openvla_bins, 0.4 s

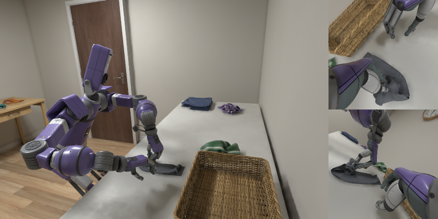R -82 289 898, 39 79 47, 75 -57 33, 36, tips 15 21 125, 21 72 125, 4 73 125, -13 73 121. L -73 260 1067, -29 80 53, -72 -54 43, 0, tips 15 -37 125, 21 -51 126, 2 -49 124, -13 -47 121. Base. Camera 1393, -5 -95 -30

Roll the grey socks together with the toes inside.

128 128 128 128 128 128 98 128 128 128 128 128 128 128 128 128 128 128 128 131 136 128 132 116 131 0 128 128 128 128 128 128 128 128 128 128 128 128 128 128 128
